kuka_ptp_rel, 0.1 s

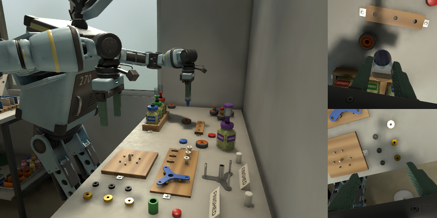R joints 125 77 -100 118 -82 95 -139, 388 -392 264, -1 1 -100, 0 -100 -1, 80. L joints 90 46 -67 92 78 -100 40, 525 288 189, 1 0 -100, -5 -100 0, 33. Torso joints 474. Base. Camera 706 -1026 494, -23 93 -28, 97 24 0

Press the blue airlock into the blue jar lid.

L: PTP_REL {A1 -0.31, A2 1.26, A3 0.94, A4 6.06, A5 1.53, A6 -1.39, A7 4.78}
L: GRIP(22.5)
